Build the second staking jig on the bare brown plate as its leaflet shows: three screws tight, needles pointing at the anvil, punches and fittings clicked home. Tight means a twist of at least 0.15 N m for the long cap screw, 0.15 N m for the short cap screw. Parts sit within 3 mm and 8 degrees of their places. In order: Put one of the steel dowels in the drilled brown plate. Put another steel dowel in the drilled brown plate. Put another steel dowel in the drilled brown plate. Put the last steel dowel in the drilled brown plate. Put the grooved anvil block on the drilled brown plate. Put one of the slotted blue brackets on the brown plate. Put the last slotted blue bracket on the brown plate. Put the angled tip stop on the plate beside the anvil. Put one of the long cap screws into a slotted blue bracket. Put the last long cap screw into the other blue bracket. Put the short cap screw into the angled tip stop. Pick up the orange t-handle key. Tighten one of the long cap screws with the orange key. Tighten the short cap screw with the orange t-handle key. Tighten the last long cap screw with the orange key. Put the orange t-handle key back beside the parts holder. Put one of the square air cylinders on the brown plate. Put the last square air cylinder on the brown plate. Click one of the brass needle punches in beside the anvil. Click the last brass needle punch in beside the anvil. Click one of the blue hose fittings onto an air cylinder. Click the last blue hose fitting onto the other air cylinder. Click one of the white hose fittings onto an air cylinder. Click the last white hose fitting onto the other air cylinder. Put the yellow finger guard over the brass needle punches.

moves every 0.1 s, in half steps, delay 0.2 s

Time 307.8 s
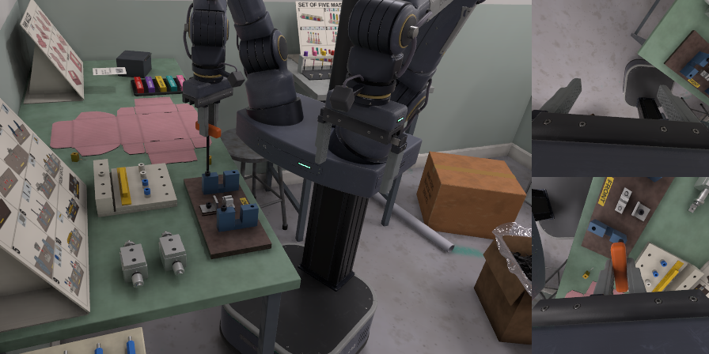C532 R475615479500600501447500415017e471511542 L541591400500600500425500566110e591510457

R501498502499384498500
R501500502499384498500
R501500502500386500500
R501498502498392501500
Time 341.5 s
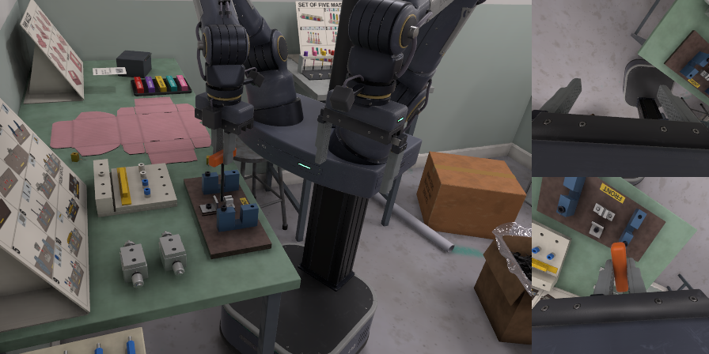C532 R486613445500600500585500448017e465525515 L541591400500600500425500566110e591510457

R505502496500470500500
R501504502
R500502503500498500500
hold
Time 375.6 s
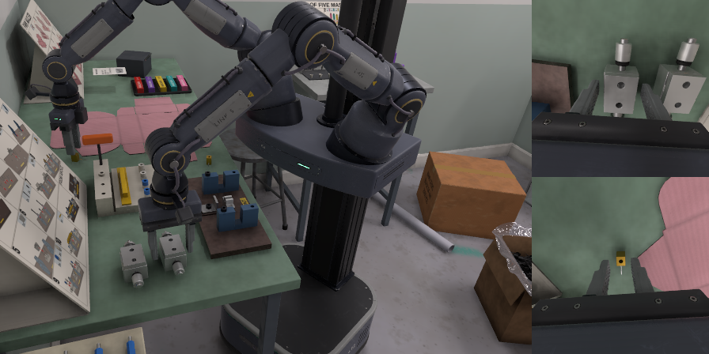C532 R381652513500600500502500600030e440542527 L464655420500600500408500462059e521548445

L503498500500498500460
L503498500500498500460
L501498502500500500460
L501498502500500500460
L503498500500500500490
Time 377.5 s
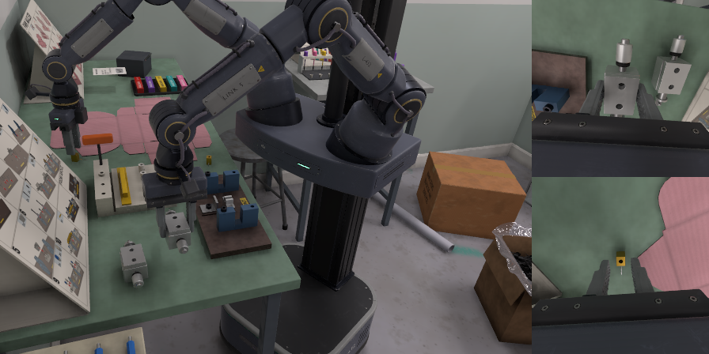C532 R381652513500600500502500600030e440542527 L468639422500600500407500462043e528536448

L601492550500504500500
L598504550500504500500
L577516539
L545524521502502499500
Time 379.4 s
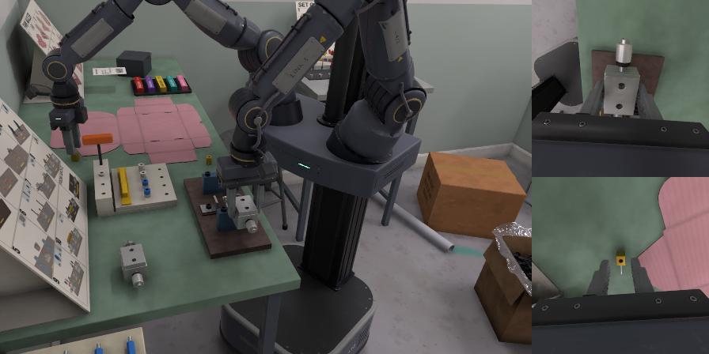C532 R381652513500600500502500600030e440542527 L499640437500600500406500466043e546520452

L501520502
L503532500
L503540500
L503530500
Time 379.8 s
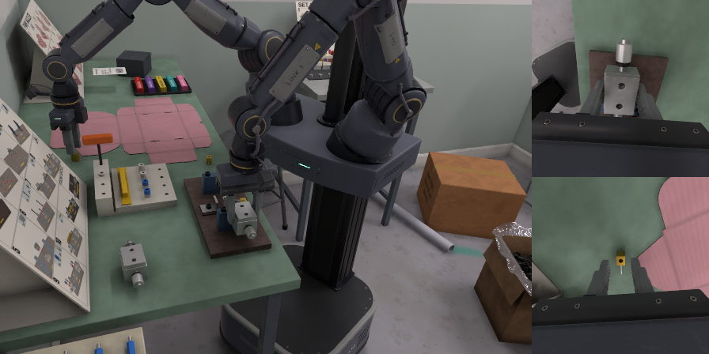C532 R381652513500600500502500600030e440542527 L498644437500600500406500466043e543522452

L502516499
L503506500
L503500500
hold
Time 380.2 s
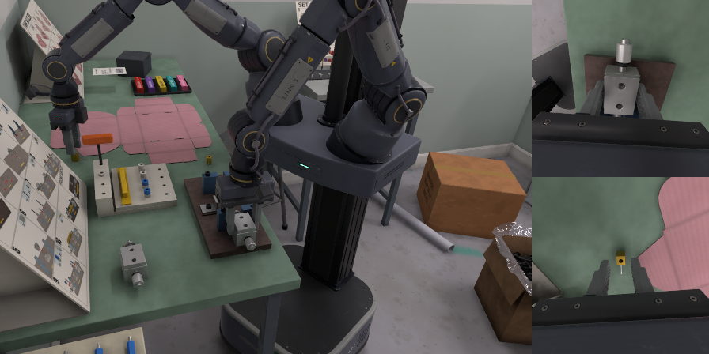C532 R381652513500600500502500600030e440542527 L498651437500600500406500466043e538526450

hold
L503496500
hold
hold
hold
L501500502500500500514
L501500502500500500511
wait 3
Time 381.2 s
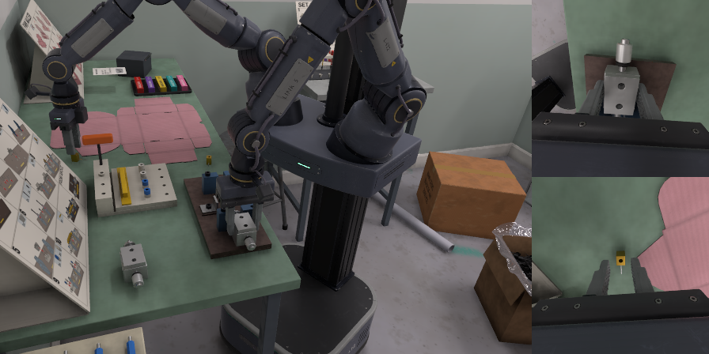C532 R381652513500600500502500600030e440542527 L498651437500600500406500466052e538526450

hold
L503486500
L503458500
L491438495498500501500
L464442480
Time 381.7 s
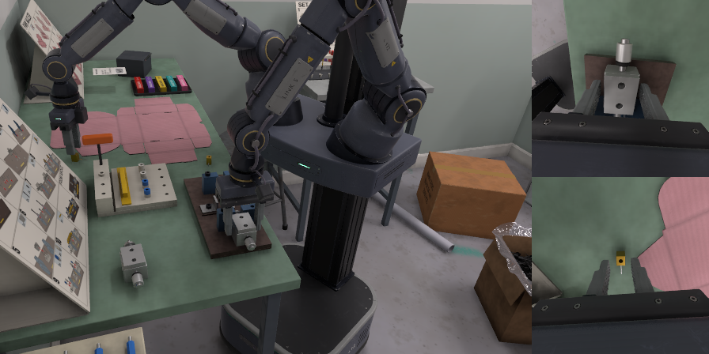C532 R381652513500600500502500600030e440542527 L498651437500600500406500466054e539525450

L434460465500498500505
L409486452
L391504443500498500500
L384512441500498500500
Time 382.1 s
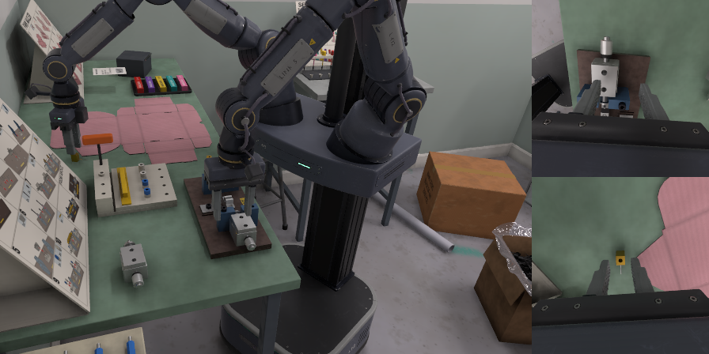C532 R381651513500600500502500600030e440542527 L493639434499600500406499466054e541523452

L393512445500498500500
L399512447498498501500
L405512450
L422518460498498501500
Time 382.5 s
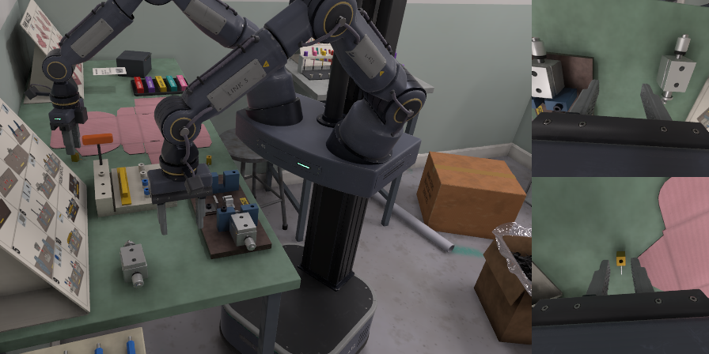C532 R381652513500600500502500600030e440542527 L469640422501600500407501464059e526539447

L442524469
L468518482
L491510495
hold
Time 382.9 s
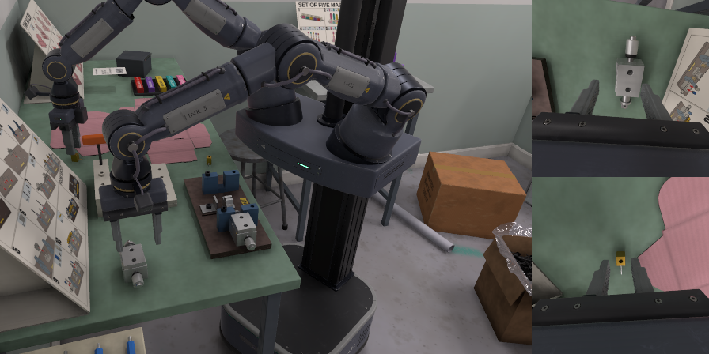C532 R381652513500600500502500600030e440542527 L448645412501600500407501463059e514560445

hold
hold
L503522500500498503500
L503542500
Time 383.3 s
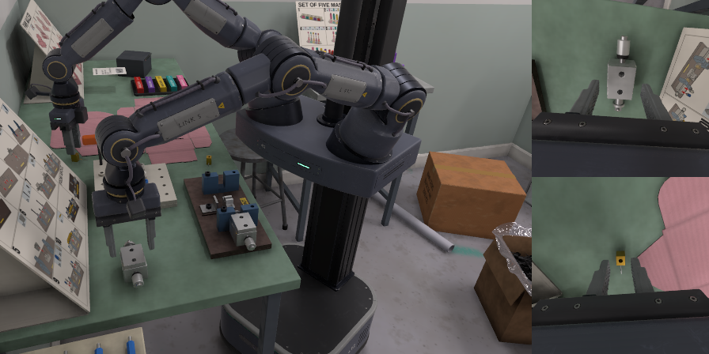C532 R381652513500600500502500600030e440542527 L447646411501600500407500463059e513563445

L503544500501498502500
L503528500
L503514500
hold
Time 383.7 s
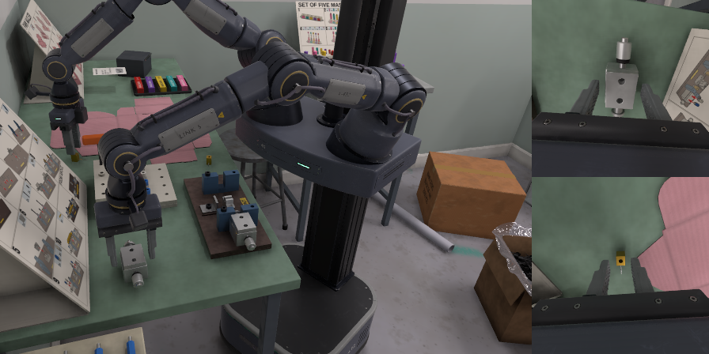C532 R381652513500600500502500600030e440542527 L447653411500600500408500461059e512566444

hold
L503498500500500500460
L503498500500500500460
L503498500500500500460
hold
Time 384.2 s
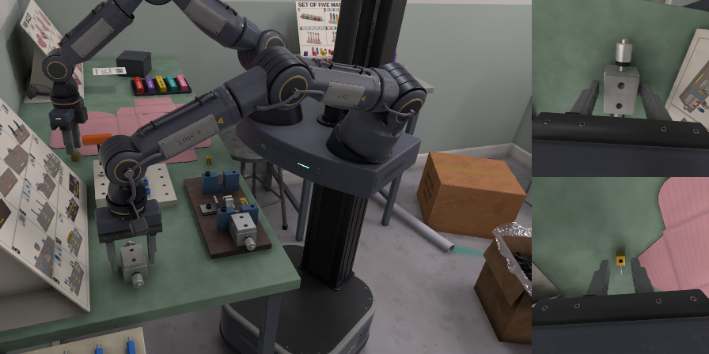C532 R381652513500600500502500600030e440542527 L446655411499600500408499461059e512567444

L504498502500500500460
L504498502500500500490
L503498500500500500490
L503498500500500500490
hold
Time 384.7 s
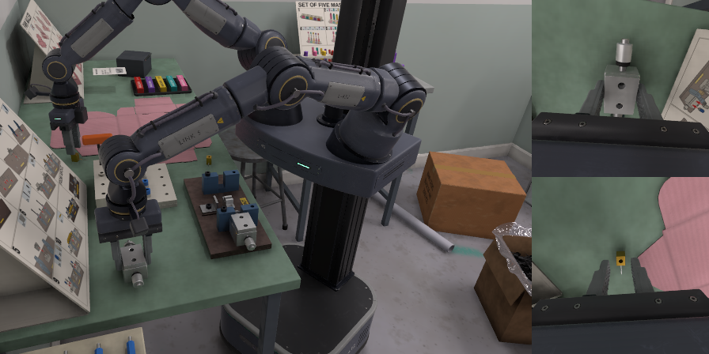C532 R381652513500600500502500600030e440542527 L446655411500600500408500461043e512567444

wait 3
L503486500
L504470502500504500500
L505444509498524501500
L511426520498548501500
L518424539500562500500
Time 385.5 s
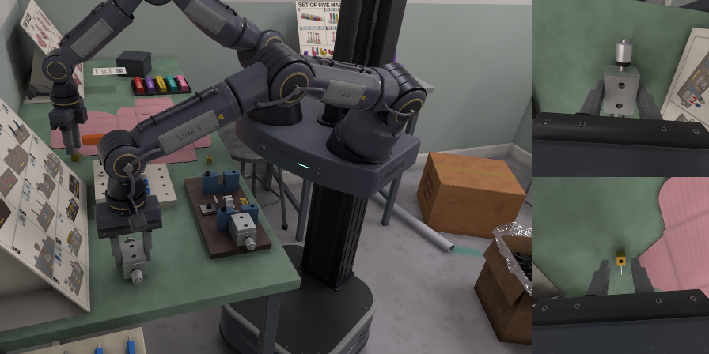C532 R381652513500600500502500600030e440542527 L447653411500600500407500462043e512566444

L525436554502570499500
L528452564502574499500e534438504
L529464566500576500500
L531476565500574500500
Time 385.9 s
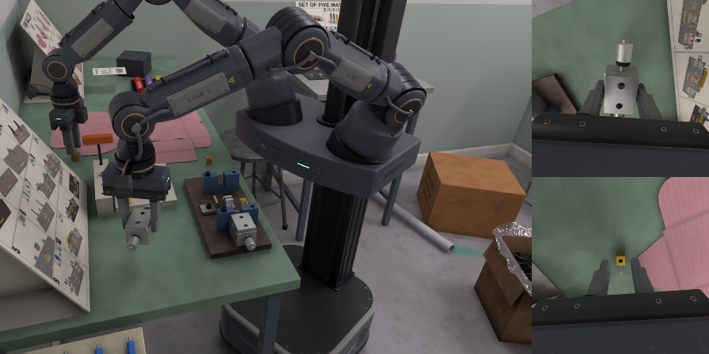C532 R381652513500600500502500600030e440542527 L450637420500600500401500512043e518551447

L529482566502572499500
L529486566502574499500
L530488563500574500500
L528492562500572500500
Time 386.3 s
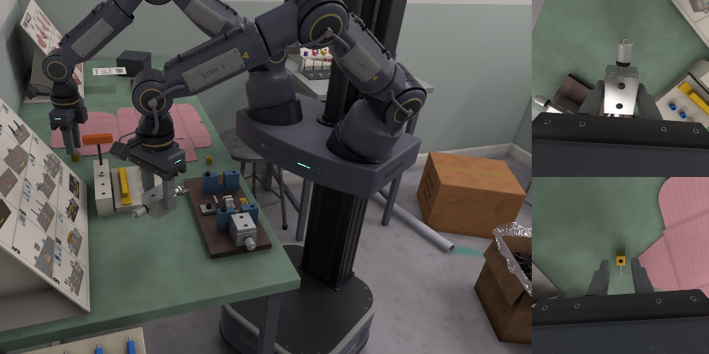C532 R381652513500600500502500600030e440542527 L456633435500600501423499564043e525539448

L527494563501572502500
L528496564500574500500
L528496562500572500500
L530496563502574499500
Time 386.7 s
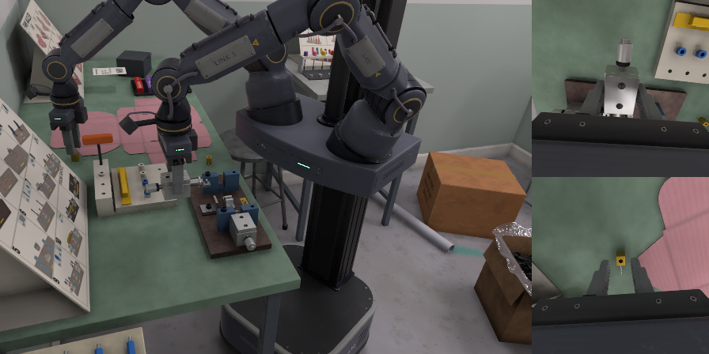C532 R381652513500600500502500600030e440542527 L462632449499600500469499595043e530533449

L528498562502572499500
L528498564500572500500
L531496568500574500500
L532496569500572500500
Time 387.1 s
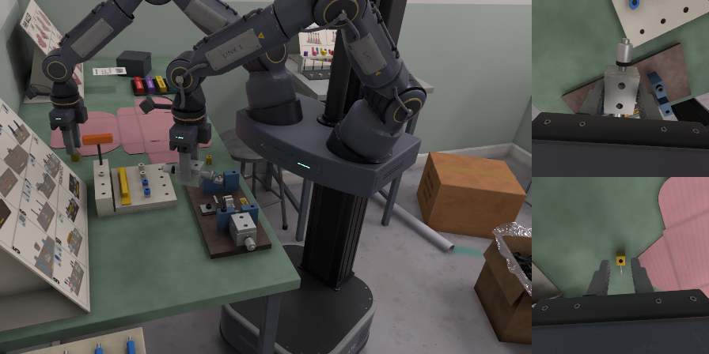C532 R381652513500600500502500600030e440542527 L468632462500600501525499597043e532531449

L533498574500574500500e500500500
L534500578500574500500
L534504575500570500500
L530516563500558500500
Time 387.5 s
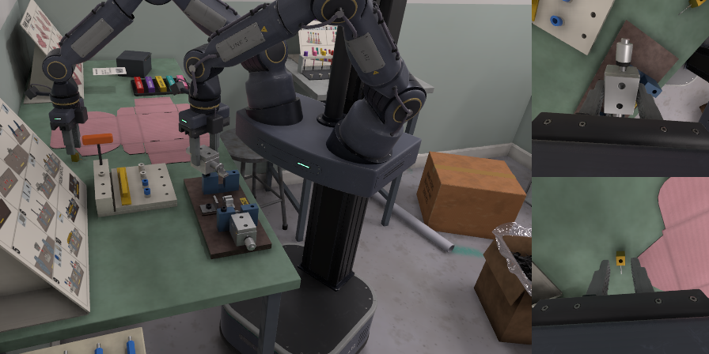C532 R381652513500600500502500600030e440542527 L474632478501600500574500568043e533529451

L521524542500540500500
L511520520503522500500
L505508506
L503500500500500500500
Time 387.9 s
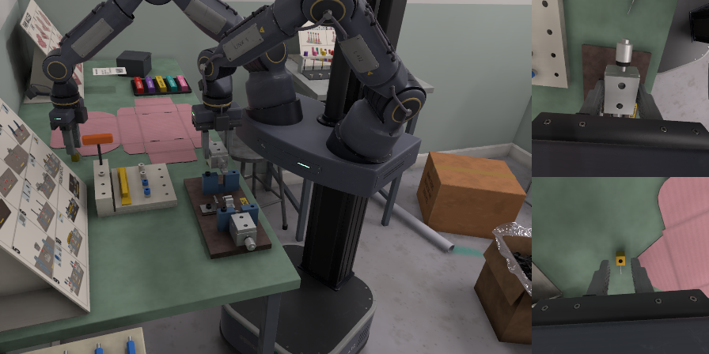C532 R381652513500600500502500600030e440542527 L479636490501600500594500535043e530530453

hold
L503496500
hold
hold
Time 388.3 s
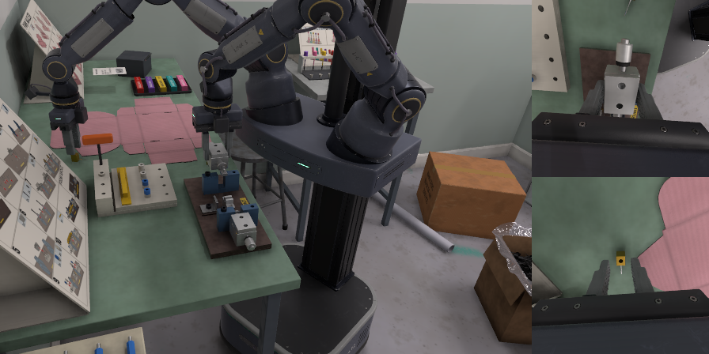C532 R381652513500600500502500600030e440542527 L479637490501600500594499534043e529531453

L501500502
L502504503500500503500
L502510503
L503512500
L503512498
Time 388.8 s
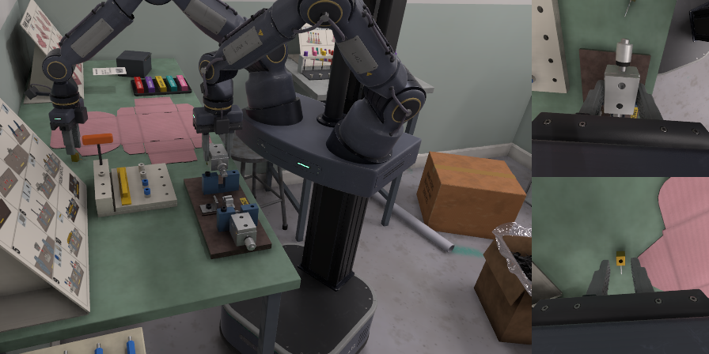C532 R381652513500600500502500600030e440542527 L479638491500600500594500534043e529531453

L505512496
L503516498
L502522499
L502532499
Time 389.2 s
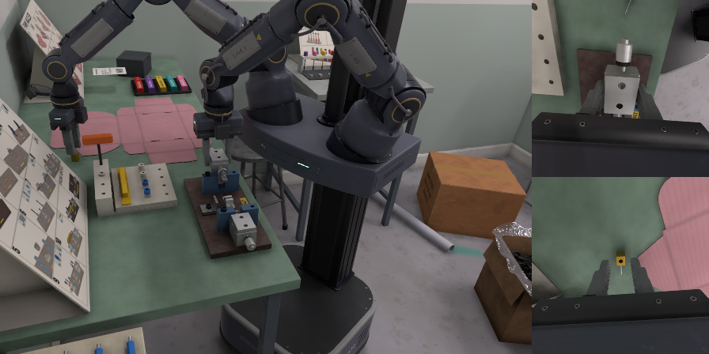C532 R381652513500600500502500600030e440542527 L480642490500600500594500534043e528532453

L503538500
L503532500
L503518500
L503506500
